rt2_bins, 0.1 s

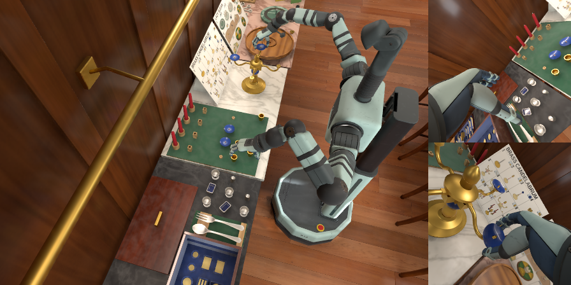R 586 -473 200, 1 2 -100, 91 40 1, 53, tips 12 6 105, 20 71 106, 5 71 105, -9 34 52. L 424 368 355, 0 0 -100, -100 -1 0, 81, tips 13 10 103, 18 -89 104, 3 -89 105, -11 -90 102. Base. Camera 298 975 1344, 22 -51 -83, -93 -36 -2

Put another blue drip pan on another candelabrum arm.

0 128 128 128 128 128 128 134 128 128 128 128 128 128 128 128 128 128 128 128 128 128 128 128 128 128 0 128 128 128 128 128 128 128 128 128 128 128 128 128 128 128
